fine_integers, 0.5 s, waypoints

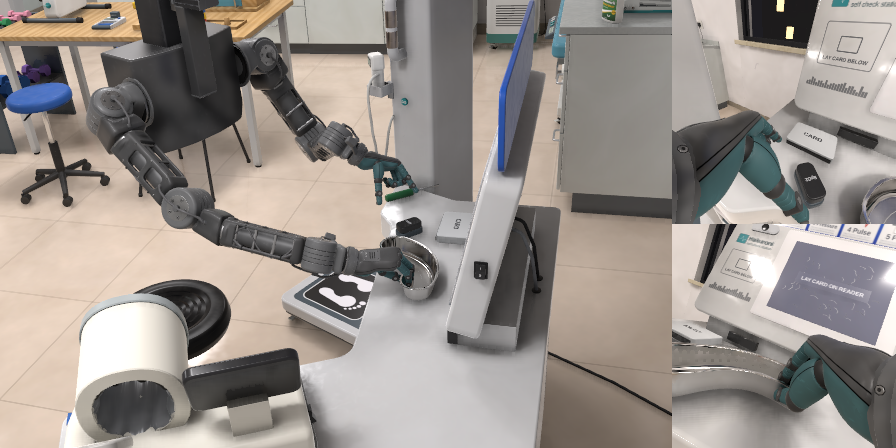R 757 2 35, 26 51 -82, 72 46 51, 0, tips 16 36 124, 21 50 125, 5 48 123, -12 47 121. L 556 233 92, 59 -21 -78, -34 -94 0, 69, tips 15 12 123, 15 -101 125, 6 -43 75, -10 -40 67. Base. Camera 1693 -1132 1039, -62 61 -50, 74 67 -9
75678,240,3489,13299,26830,9405,0,1594,3640,12359,2097,5010,12536,469,4815,12302,-1201,4708,12122,55593,23277,9206,28202,-4905,9854,6922,1506,1199,12307,1487,-10103,12513,604,-4343,7533,-996,-4009,6720,0,0,0

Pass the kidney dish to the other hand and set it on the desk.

75681,245,3502,13274,26815,9399,484,1556,3172,12319,2074,5591,12550,461,5309,12298,-1240,5275,12165,57321,22663,6935,28201,-4907,9854,5477,1518,71,12437,1487,-9703,12513,607,-4327,7510,-992,-3997,6657,5,-1,-3
